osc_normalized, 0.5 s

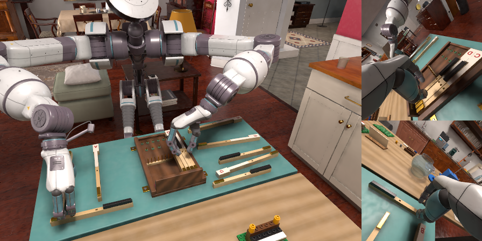R 909 -238 66, 7 -8 -99, 99 12 6, 21, tips 21 38 154, 30 79 155, 5 78 155. L 748 129 96, 21 -8 -97, -3 100 -9, 24, tips 21 -36 153, 30 -80 155, 6 -81 154. Base. Camera 1414 -12 651, -83 16 -54, 18 98 1

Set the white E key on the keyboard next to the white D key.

[0.000, 0.000, 0.000, 0.000, 0.000, 0.000, 0.65, 0.000, 0.000, 0.000, 0.000, 0.000, 0.000, 0.000, 0.000, 0.000, -0.529, 0.285, 0.001, 0.237, -0.147, -0.718, 0.65, 0.000, 0.000, 0.000, 0.000, 0.000, 0.000, 0.000, 0.000, 0.000, 0.000, 0.000, 0.000]
